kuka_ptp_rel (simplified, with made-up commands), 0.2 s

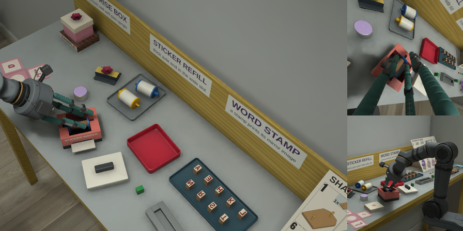R joints -14 11 -13 128 -51 36 140, 595 -45 899, 63 -31 -71, 64 -32 70, 37. Torso joints 512. Base. Camera 246 -733 1884, 45 41 -79, 73 -69 5

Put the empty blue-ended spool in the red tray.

PTP_REL {A1 -1.21, A2 1.98, A3 1.10, A4 2.32, A5 -2.92, A6 -3.42, A7 4.87}
